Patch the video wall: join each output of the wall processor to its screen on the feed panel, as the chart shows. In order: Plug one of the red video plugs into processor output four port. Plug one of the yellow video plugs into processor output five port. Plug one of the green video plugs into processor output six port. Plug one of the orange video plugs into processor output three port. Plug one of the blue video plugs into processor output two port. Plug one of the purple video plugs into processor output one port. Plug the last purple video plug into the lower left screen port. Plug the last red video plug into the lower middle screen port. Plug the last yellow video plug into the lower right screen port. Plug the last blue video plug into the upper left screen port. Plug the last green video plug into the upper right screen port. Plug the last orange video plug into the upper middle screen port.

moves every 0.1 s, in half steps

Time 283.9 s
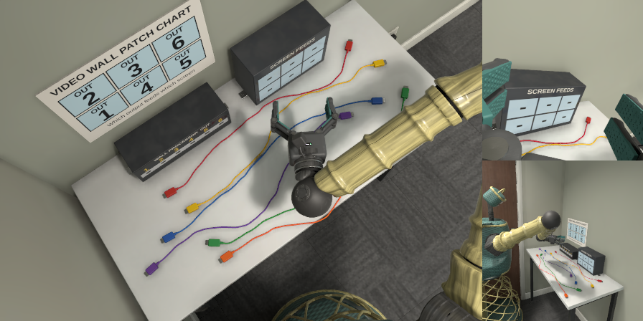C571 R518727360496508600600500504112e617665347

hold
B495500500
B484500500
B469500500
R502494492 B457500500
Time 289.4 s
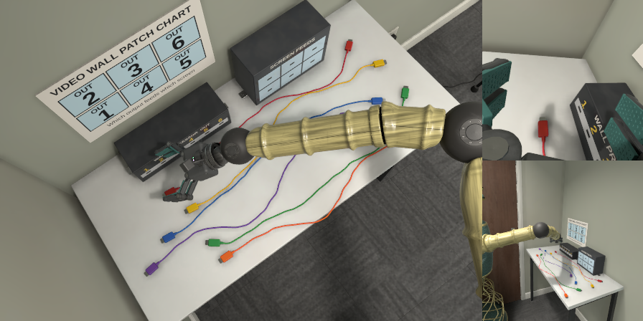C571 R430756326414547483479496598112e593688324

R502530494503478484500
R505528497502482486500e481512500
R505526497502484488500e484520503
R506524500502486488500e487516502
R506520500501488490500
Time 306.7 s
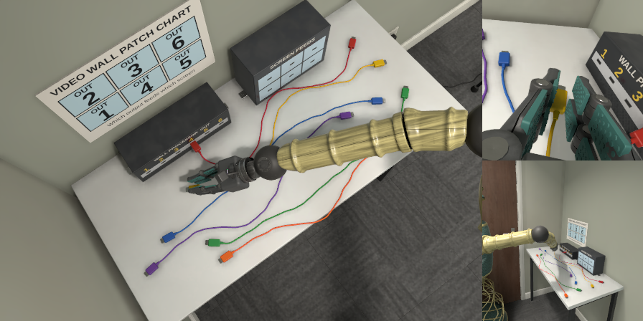C571 R449775325413549490488500599019e606692326

R515484530500536500500
R515486530500536500500e485430476
R513486530500538500500e475430473
R513488530500538500500e471438474
R515494530501536498500e465442472
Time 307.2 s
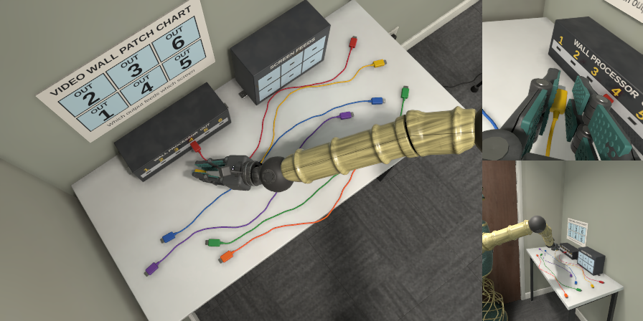C571 R454771334415548522526500597019e603676321

R515498532501536498500e463450473
R515502532500538500500e457458476
R513504530500538500500e455464477
R513504530500536500500e455468477
R516506528499536497500e455472477
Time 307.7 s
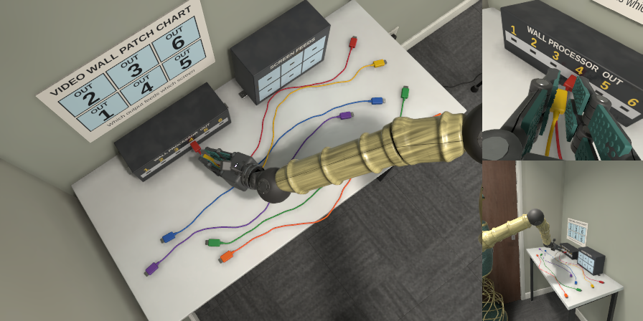C571 R459771343428548549556500583019e593666315

R514504528501536498500e454478479
R513506530500536500500e452484480
R509510530500534500500
R503516530500528500500
R499522529500522500500
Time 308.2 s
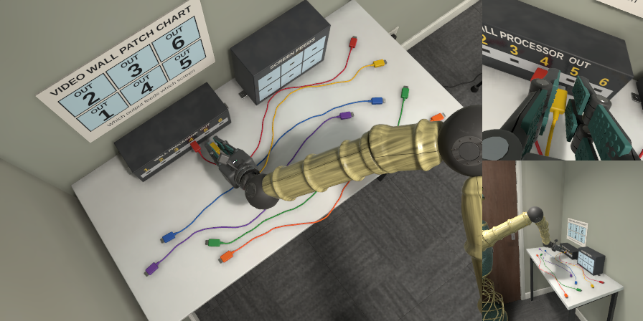C571 R461774352445548568578500562019e582663310

R496524526500516500500
R494522523500510500500
R493516515500506500500
R495510509500504500500
hold
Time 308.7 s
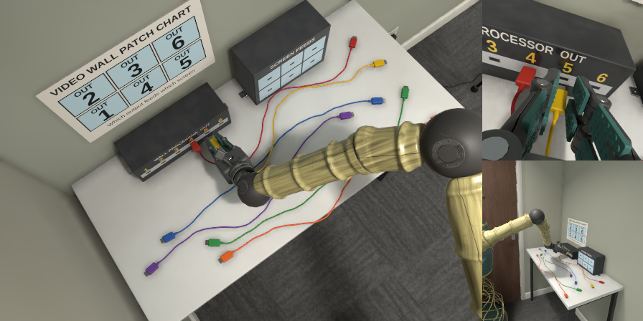C571 R460779357451548572583500556019e576667311

hold
hold
hold
hold
R499500504
R495500509
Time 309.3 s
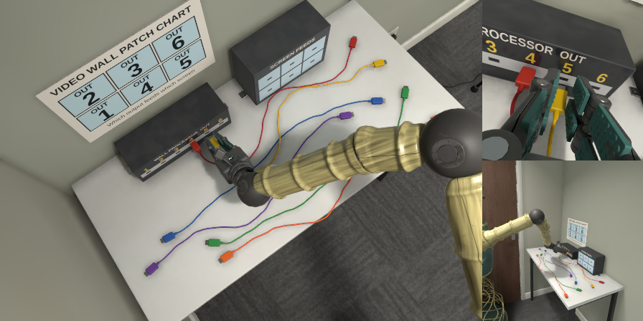C571 R460778357451548572583500556019e576667311

R494500511498502499500
R495500509
R495498509501500498500
R494498506
R494500504
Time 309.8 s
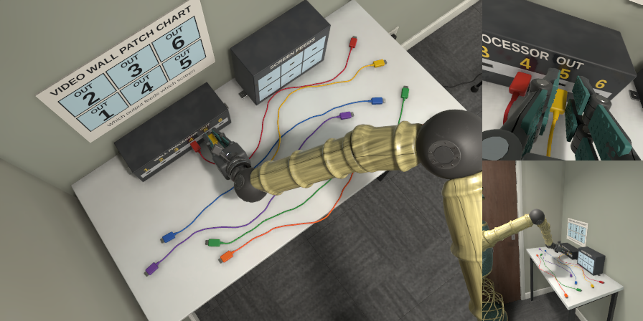C571 R459778360452549572583500556019e574668311

R494500504
R496500505
R496498507
hold
hold
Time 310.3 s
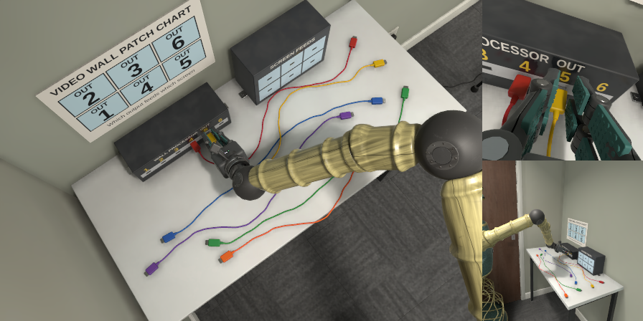C571 R458778361452550572583500556019e574668311

hold
R496500507
R492500510
R489502513503500503500
R488502517505500504500
R487502521507500504500e492516506
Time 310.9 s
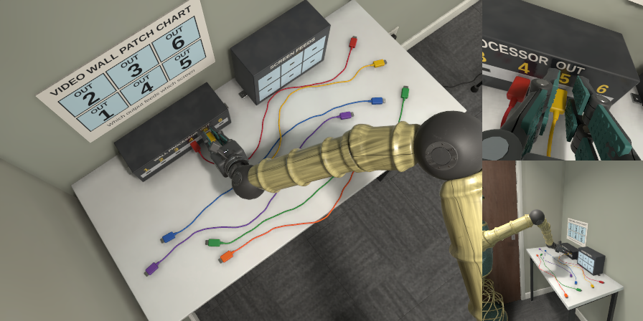C571 R457779362452549572583500556019e573669311

R487502521507500504500e491514503
R487502519
R488502517
R495500509501500503500
R500500500500500500500
